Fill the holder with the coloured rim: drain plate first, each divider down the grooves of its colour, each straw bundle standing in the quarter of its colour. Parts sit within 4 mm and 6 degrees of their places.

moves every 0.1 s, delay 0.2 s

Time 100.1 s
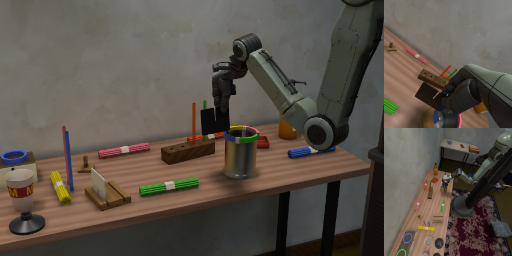C521 R528633659499600503469497595000t520546648i531563651m508563649r486546572e592625579

R527500509501518499500
R524501509501517500500
R522502508500517500500
R518502507500517499500
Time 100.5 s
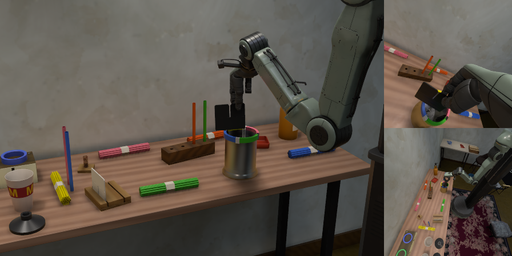C521 R541632663500600504497496600000t520546648i531563651m508563649r486546572e594625578

R513503505500516499500
R508504503501513499500
R504504501501509500500
R501503500500504500500
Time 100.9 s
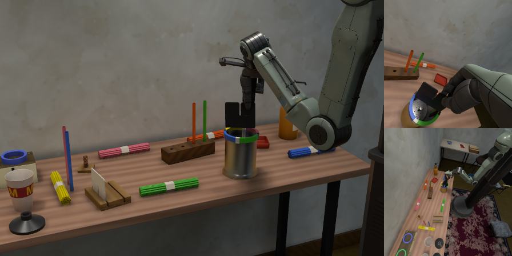C521 R550633666501600504525496597000t520546648i531563651m508563649r486546572e593625580

hold
hold
hold
hold
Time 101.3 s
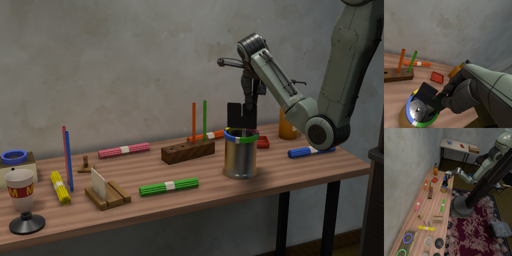C521 R550633666501600504530496595000t520546648i531563651m508563649r486546572e593625580

R501504500501501501500
R501507500503501501500
R501509500504501502500
R501510499503501502500
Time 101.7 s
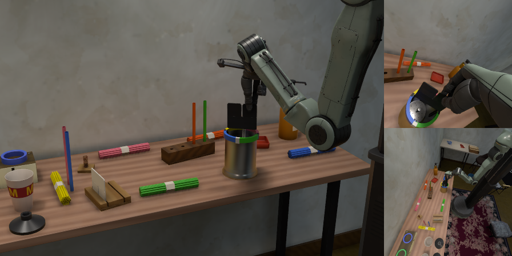C521 R550635666501600506531494595000t520546648i531563651m508563649r486546572e594625578

R501511499502501501500
R500510500
R500509500
R500508500
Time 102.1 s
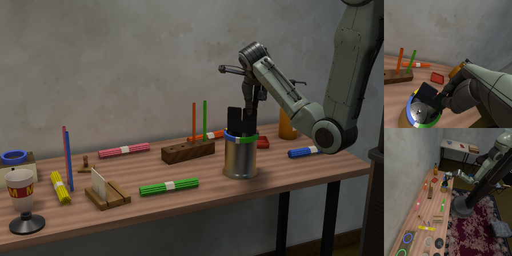C521 R551638666499600509533492594000t520546648i531563651m508563649r486546572e597626575

hold
R500502500
hold
hold
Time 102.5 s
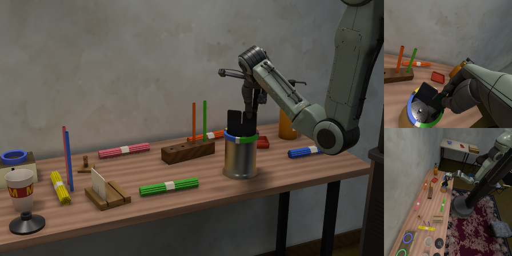C521 R551641666499600509533491594000t520546648i531563651m508563649r486546572e598626574

R500508500
R500515500
R500521500
R500525500
R500522500
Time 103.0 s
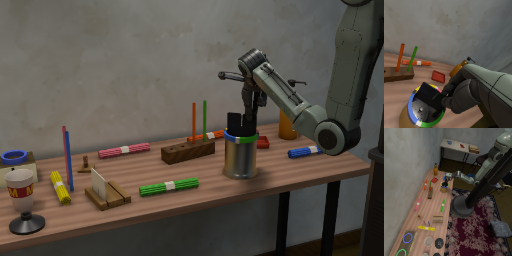C521 R551644666499600509533492594000t520546648i531563651m508563649r486546572e599626573

R500516500
R500512500
R500510500
R500506500
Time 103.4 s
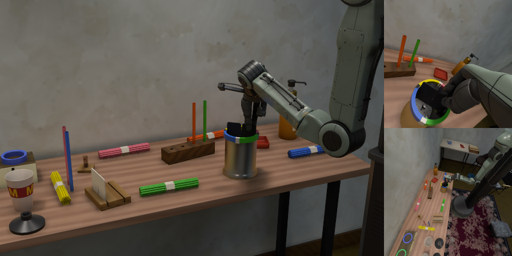C521 R551653667499600509533492594000t520546648i531563651m508563649r486546572e601626571

hold
hold
Rt500497499i500503500m501503500r500499498
Rt500498499
Rt501498499
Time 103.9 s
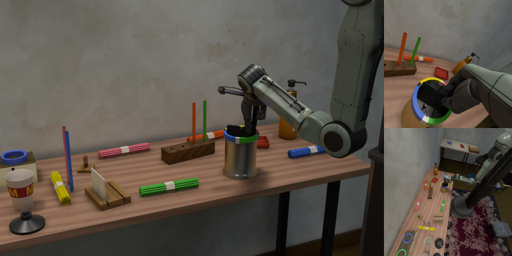C521 R551655667499600510533491594000t520546648i531563651m508563649r486546572e601626570

Rt501496500i500503501m500503500
Rt499494500i501504501m500503500
Rt498495501i499503500m499504500
Ri499503500m499503501
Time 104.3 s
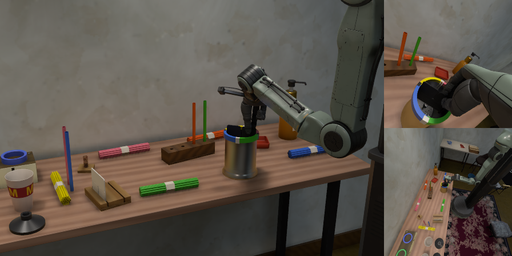C521 R551655667499600509533492594004t520543647i531566651m509567649r486545571e601626570

Ri499503500
Ri499503500m499501501
Ri499503500m499501500
Ri499503500
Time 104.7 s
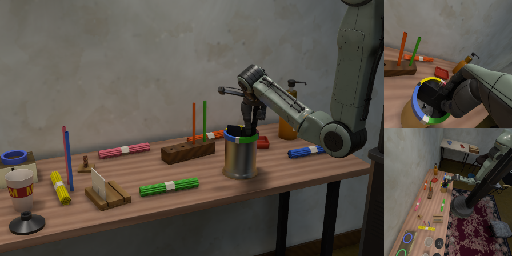C521 R551655667499600509533492594014t518538648i530571651m508571650r486545571e601626570

Ri499503500m499501500
R500500500t501500501i502502499m501503500r500502507
R500493500t501497501i502504499m501506500
R500485500
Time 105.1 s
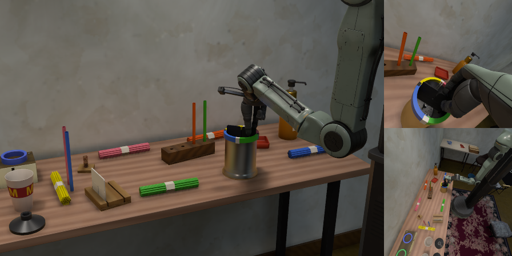C521 R551655667499600509533491594016t518538648i529574651m507572650r486545571e601626570

R499482500500498500500r500502504
R497484499500495500500
R492489497501491499500
R486495493501486498500
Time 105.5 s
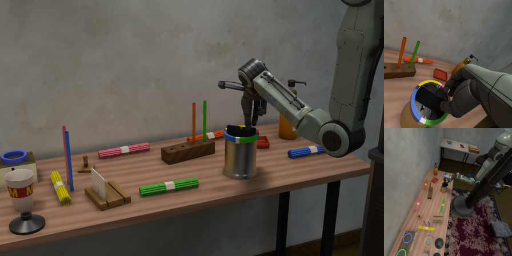C521 R550650666499600509531491595023t519535649i531577650m508577650r486548578e600626571

R479499490502483498500
R474501488502482498500
R472502487502482498500
R471503487502482498500
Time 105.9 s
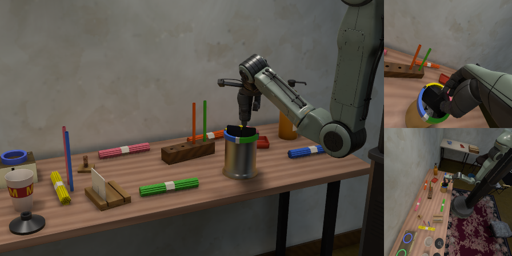C521 R544646664499599511512489599023t519535649i531578650m508578650r486549580e601626570

R469504486501482498500
R468504485501483498500
R467504485502483498500
R466505485502482498500
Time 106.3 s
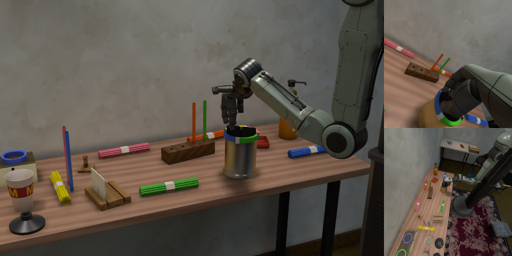C521 R529647657500599514480486597023t519535649i531578650m508578650r486549580e601626570

R466505484501482498500
R466505484501482498500
R464505484501482499500
R464506484501482499500
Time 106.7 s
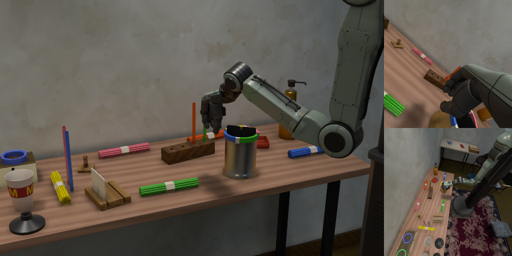C521 R514649651500599517454485588023t519535649i531578650m508578650r486549580e598626571

R463506483502482498500
R462505483502482498500
R462506483501482499500
R461506482501482499500
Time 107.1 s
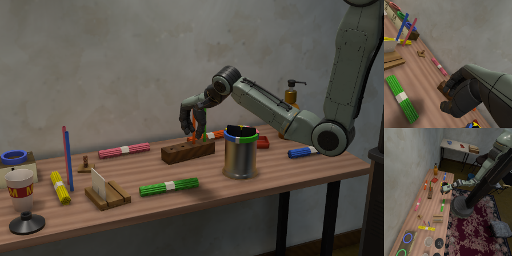C521 R497651643499598520431485571023t519535649i531578650m508578650r486549580e593626574

R461507482501482498500
R462507482501482498500
R462507482501482499500
R463507482501482499500
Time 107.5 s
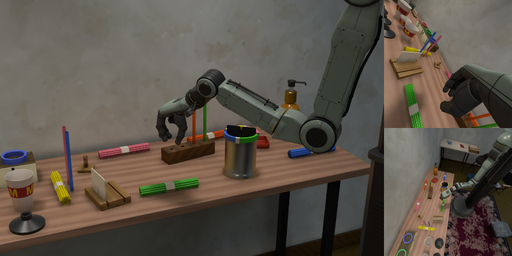C521 R482653637497598521416487552023t519535649i531578650m508578650r486549580e586624577

R464507482501482498500
R464507482501482498500
R464507483501482498500
R465508484501482498500
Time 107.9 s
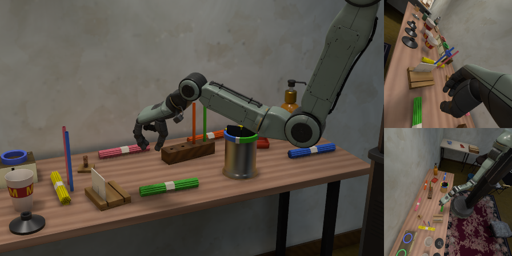C521 R463656628495597522403489523023t519535649i531578650m508578650r486549580e573621581

R467507484501482499500
R468507485501482499500
R469508486501482498500
R471508486501482498500
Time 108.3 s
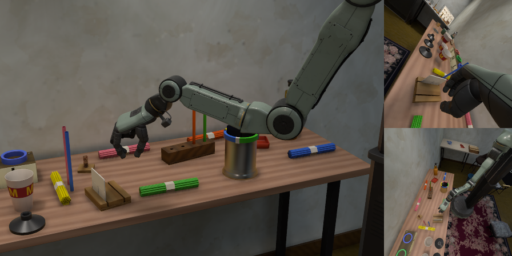C521 R448659620492597523400493495023t519535649i531578650m508578650r486549580e561615584

R473508487501482498500
R475508489501482498500
R480508491501483499500
R485508493501485499500
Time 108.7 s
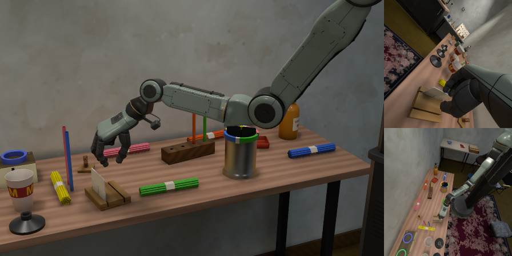C521 R436662615490597523404497471023t519535649i531578650m508578650r486549580e551610587

R491507497501488499500
R496505499501492499500
hold
R500501500499499500500
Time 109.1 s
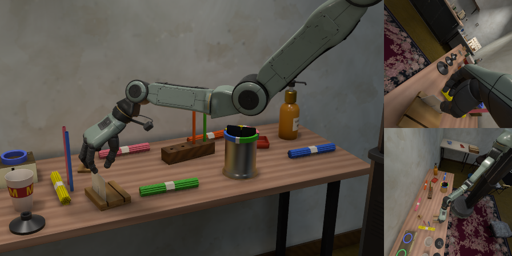C521 R429665611487597522414500449023t519535649i531578650m508578650r486549580e541602590

hold
R500501501500500500500
hold
hold
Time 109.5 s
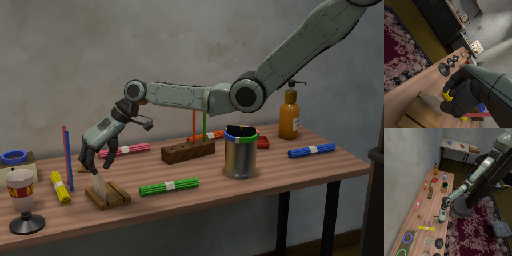C521 R429665611487597522416500446023t519535649i531578650m508578650r486549580e540601591

hold
R500508500
R500515501
R500519501
R500519501
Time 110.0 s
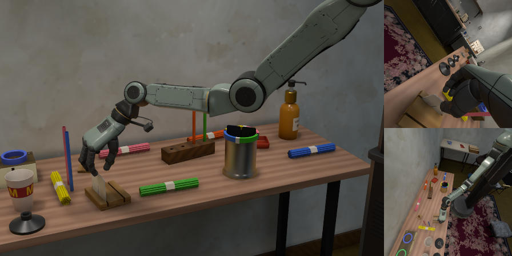C521 R429667611487597522416500446023t519535649i531578650m508578650r486549580e540600591

R500516500500500501500
R500511500
R500507500
hold
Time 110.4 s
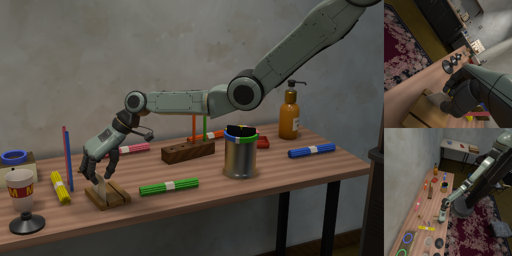C521 R429675612486597522416500447023t519535649i531578650m508578650r486549580e538599591

hold
Rt500504500i500497500m500499500
Rt500507500i500494500m500495500
hold
Rt500506500i500494500m500495500
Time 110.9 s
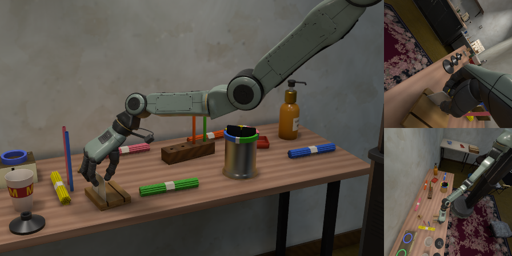C521 R429675612486597522416500446018t519538649i531575650m508576650r486549580e538599592

Rt500505500i500494500m500495500
Rt500505500i500494500m500495500
Rt500506500i500494500m500495500
Rt500506500i500494500m500495500
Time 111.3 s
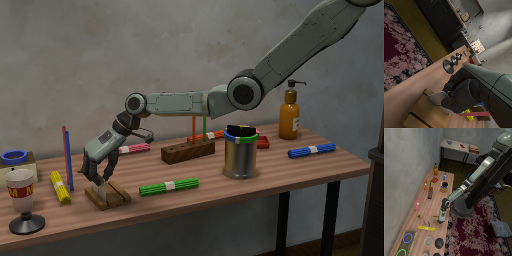C521 R429675612486597522416500446006t519544649i531568650m508570650r486549580e538599592

Rt500501499i500498499m500495500
Rt500504499i499496499m500499500
Rt501510497i499495498m500499498r500500499
Rt501515496i499493498m500497498r500500496
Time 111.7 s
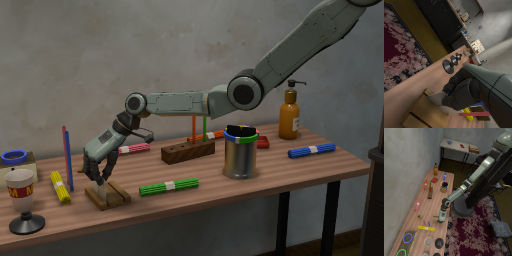C521 R429675612486597522416500446000t519546649i531565651m508565650r486549580e538599591

Rt501517494i498491497m499495497
Rr500500496
Rt501515495m499494497r500500497
Rr500500497
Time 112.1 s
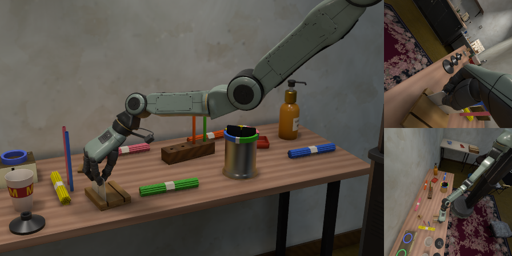C521 R429675612486597522415500447000t519549649i532565651m508566650r486549576e538599591

Rr500501497
Rr500498499
Ri499494498r500498499
hold
Rr500498499
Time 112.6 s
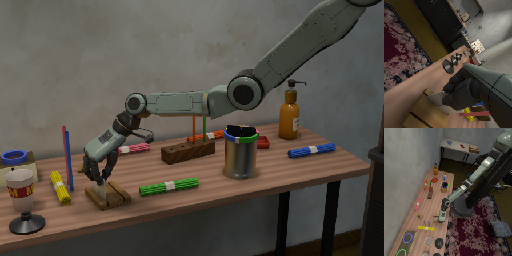C521 R429675612486597522415500447000t519548649i532565651m508566649r487547572e538599591

Rr500498499
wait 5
R500493501
R500484501
R505480503501501500500
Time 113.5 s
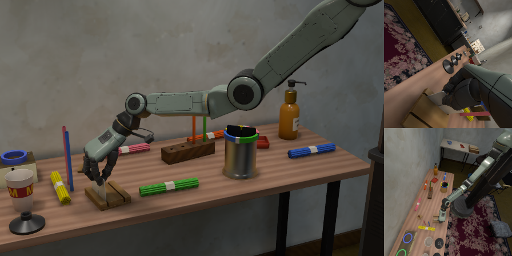C521 R429675612486597522415500447000t519548649i532565651m508566649r487545571e538599592

R512480505501503500500
R522482509500504500500
R529483513500505500500
R535483516501505500500
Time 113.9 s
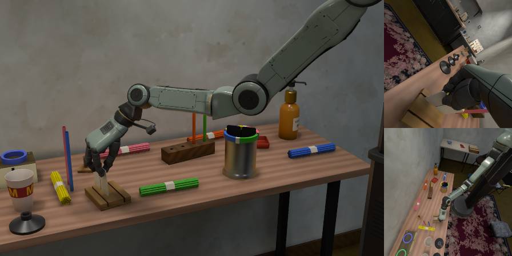C521 R432666613486596523414500449000t519549649i532565651m508566650r487545571e546606590

R540481518501505500500
R544481520501505500500
R546482521501505499500
R545482521500505499500
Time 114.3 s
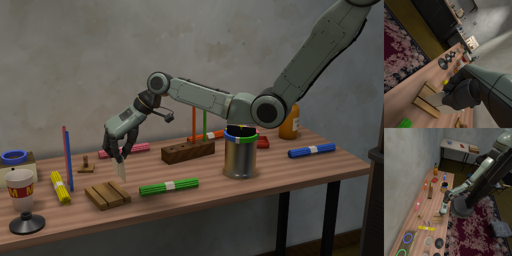C521 R449657620487596525410499456000t519549649i532565651m508566650r487545571e561615588

R545482521500505500500
R545482521501505499500
R545483521501505499500
R545483521501505499500
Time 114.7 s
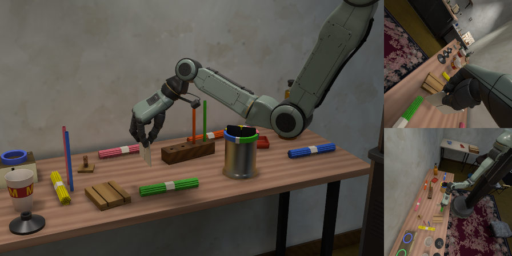C521 R470648629488596526407499463000t519549649i532565651m508566650r487545571e574620587

R546483521501504499500
R546483521500505499500
R546484522500507500500
R545485522500509500500
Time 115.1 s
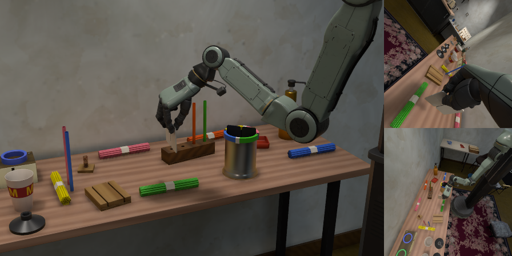C521 R488641637490595528405499468000t519549649i532565651m508566650r487545571e581622586

R546487522500511499500
R546489523499513499500
R546490524499514500500
R546491524499516500500
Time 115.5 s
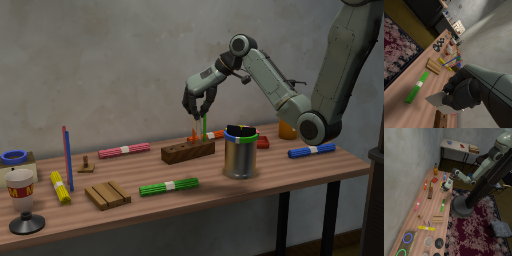C521 R511632647493595529401498484000t519549649i532565651m508566650r487545571e591624584

R545493524499518500500
R541496522499518500500
R534499518499517500500
R524502513499515500500
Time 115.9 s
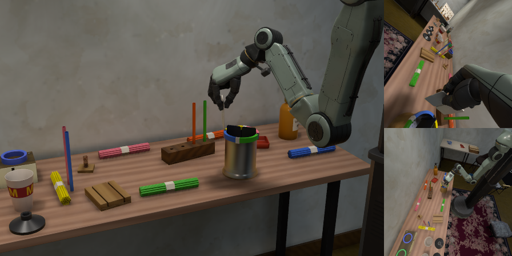C521 R529629656498596528400496505000t519549649i532565651m508566650r487545571e595625583

R513505508499511500500
R505505504500507499500
R501503502500503499500
R500502500
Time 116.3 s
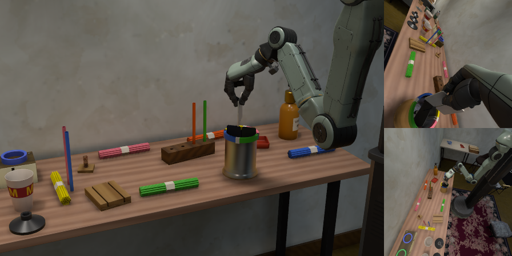C521 R541629662503597526404496527000t519549649i532565651m508566650r487545571e598625580

hold
hold
hold
R501505499500501501500
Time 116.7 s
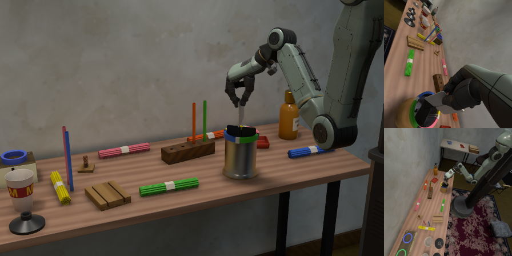C521 R541629662504597526405496530000t519549649i532565651m508566650r487545571e598625580

R501510499500503501500
R501514499500503501500
R501515499
R501515500
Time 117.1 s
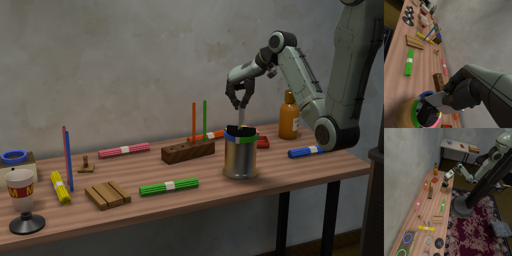C521 R542633662504597525406495532000t519549649i532565651m508566650r487545571e600626577

R500515501
R500513500
R500509499
R500508500
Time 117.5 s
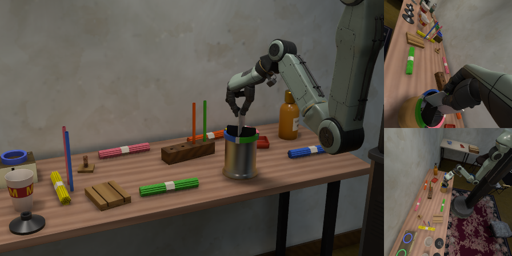C521 R542638662504597525406495533000t519549649i532565651m508566650r487545571e601626574

R500507500
hold
R500502500
hold
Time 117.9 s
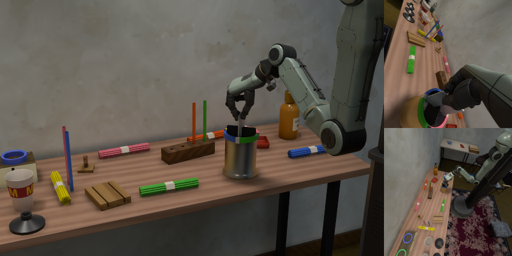C521 R542641662504597525406495533000t519549649i532565651m508566650r487545571e602626572

hold
R500507500500501500500
R500515500
R500522500
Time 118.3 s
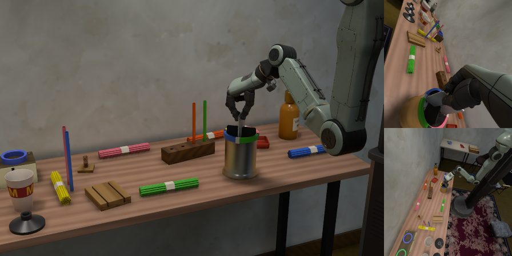C521 R542642662504597526406495533000t519549649i532565651m508566650r487545571e602626572

R501525500500500501500
R501521500
R500516500
R500513499
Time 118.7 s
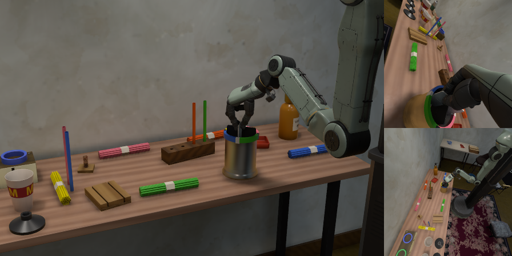C521 R542651662503597525406495534000t519549649i532565651m508566650r487545571e603626569

R500509500
R500505500
hold
R500502500
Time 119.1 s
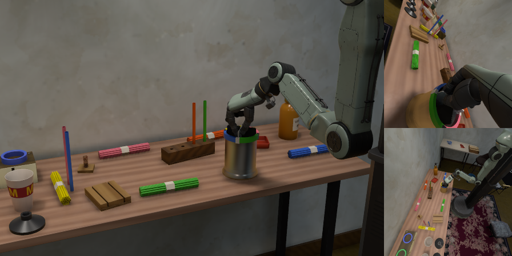C521 R542655662503597525406494533000t519549649i532565651m508566650r487545571e604626567

hold
Rt499496500i500503501m500503500
Rt500498499m501503500
Rt501498499
Rt501497500i501503501m501503500
